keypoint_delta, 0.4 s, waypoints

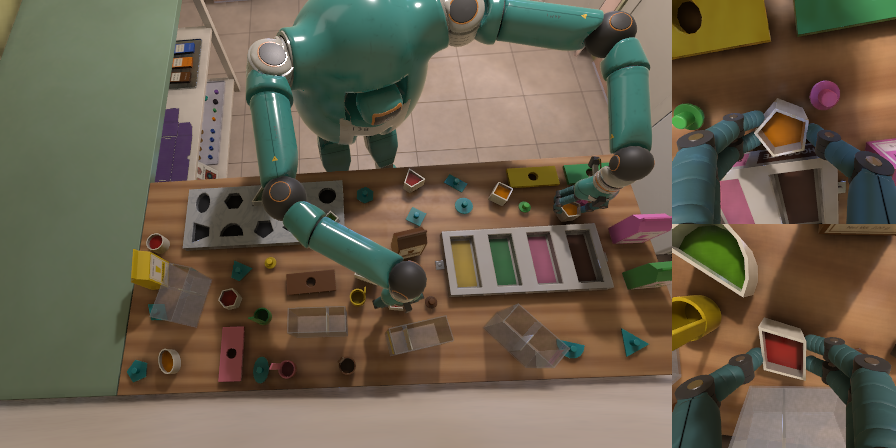R 96 949 154, 0 100 0, 96 0 28, 36, tips 0 -27 145, 12 27 147, -12 26 147. L 572 948 393, 1 100 1, 98 -1 -17, 40, tips 0 29 146, 12 -27 147, -12 -29 147. Base. Camera 1841, -5 93 35, 100 6 0

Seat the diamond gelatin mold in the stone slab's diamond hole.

R501471502515500503486500495t500514496i500488497m500488497 L500491500483500503515500497t500488497i500507498m500509498 B500500500
